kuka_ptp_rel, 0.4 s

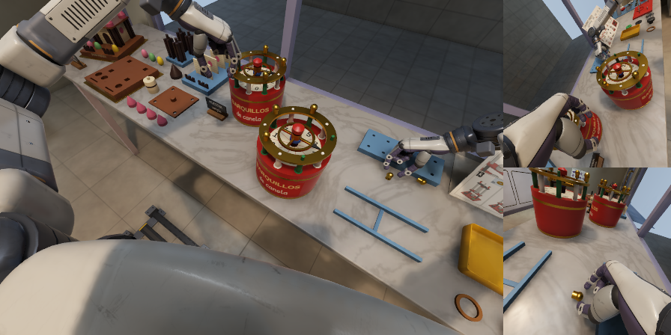R joints 82 53 -105 62 142 -70 -66, 555 -328 29, -34 16 -93, 43 90 0, 15, tips 15 26 124, 15 68 125, 6 44 74, -10 40 66, -22 39 59. L joints 85 55 -63 96 104 -78 -23, 547 217 272, 0 0 -100, -42 91 0, 37, tips 15 -21 124, 24 -73 126, 6 -73 125, -10 -40 66, -21 -39 59. Torso joints 634. Camera 118 18 552, 53 14 -84, 26 -97 0

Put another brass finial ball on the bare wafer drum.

R: PTP_REL {A1 -1.39, A2 -0.11, A3 0.33, A4 0.43, A5 -0.35, A6 0.57, A7 -1.14}
R: GRIP(7.3)
R: SET_thumb({thumb_x 0.1, thumb_y 4.8, thumb_z 0.0})
R: SET_index({index_x 0.1, index_y -3.6, index_z 0.0})
